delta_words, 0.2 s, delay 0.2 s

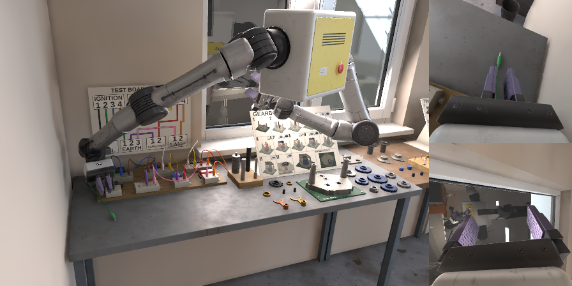R 165 266 1446, -75 -48 46, 10 -76 -64, 94. L -363 571 1049, 43 62 -66, -84 0 -55, 17. Base. Camera 1411, 1 35 94, 100 -3 0

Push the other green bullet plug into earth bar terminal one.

R right 0 L right 15 down 14 near 24 tipaway 0 B500500500
